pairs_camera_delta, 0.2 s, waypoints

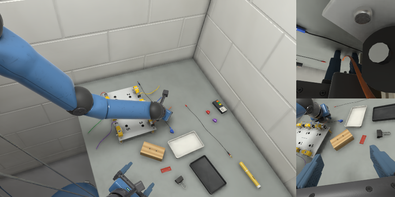R -31 276 823, 39 -21 89, 74 65 -17, 94. L 89 69 1177, 30 8 95, -82 -49 30, 22. Base. Camera 983, 8 -61 -79

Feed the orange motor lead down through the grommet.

L: position x=+0 y=+0 z=+0 grip=-19 | base forward=+0 left=+0 turn_left=+0.0
